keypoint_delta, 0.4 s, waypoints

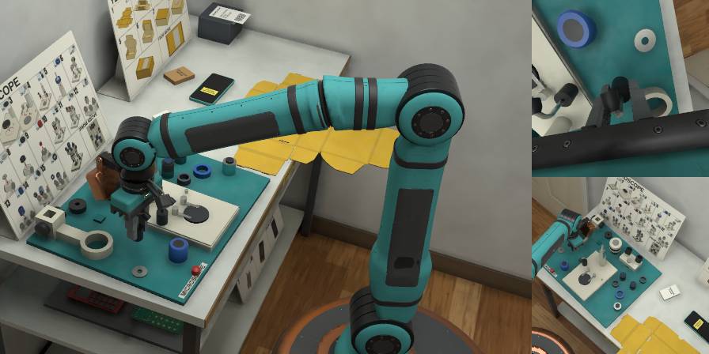R -165 1085 1155, 0 100 0, -52 0 -86, 25. Camera 1158, 6 62 78, 100 -10 0

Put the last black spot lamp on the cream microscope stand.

R579468495487500479512500521
